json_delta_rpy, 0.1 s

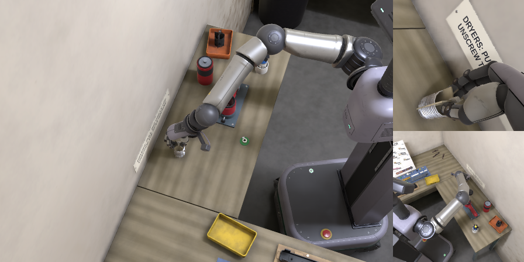R 651 -42 67, 0 0 -100, 99 -13 0, 15, tips 13 25 105, 20 53 106, 5 52 105, -8 34 55. Camera 627 664 1480, -3 -47 -88, -99 11 -3

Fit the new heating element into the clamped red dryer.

{"arm": {"grip": 0.00}}
